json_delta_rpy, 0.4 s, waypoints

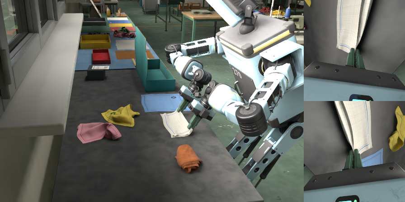R 416 -28 31, 51 0 -86, 86 -1 51, 3. L 415 158 31, 50 0 -86, -86 1 -50, 3. Base. Camera 837 1381 710, -17 -90 -40, -98 18 2

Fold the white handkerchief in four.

{"right": {"position": {"x": -6.1, "y": 0.1, "z": -6.0}, "rotation": {"roll": -0.2, "pitch": -1.7, "yaw": 0.0}, "grip": 0.00}, "left": {"position": {"x": -5.7, "y": -0.7, "z": -5.5}, "rotation": {"roll": 0.1, "pitch": -2.0, "yaw": 0.0}, "grip": 0.00}, "base": {"forward": 0.0, "left": -0.1, "turn_left": 0.0}}
